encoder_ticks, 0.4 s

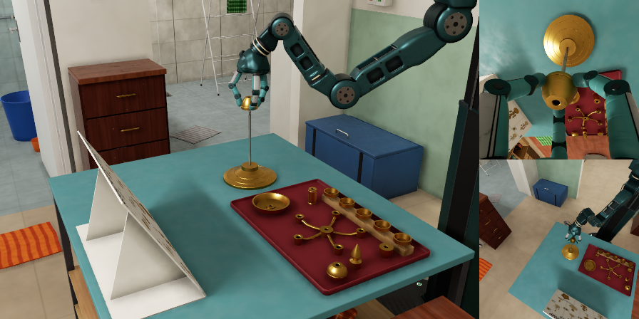R joints 5 49 95 -8 -100 -163, 634 -49 247, 12 9 -99, -91 42 -7, 41, tips 0 -29 151, 24 14 152, -26 15 151. Torso joints 688. Base. Camera 809 1338 677, -9 -91 -40, -99 11 -1
2105,2606,3125,1955,914,199,41,0,-29,151,24,14,152,-26,15,151,688,0,0,2048

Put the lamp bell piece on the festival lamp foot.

2107,2584,3129,1956,934,201,26,0,-5,141,-5,-3,135,4,-2,134,688,0,0,2048
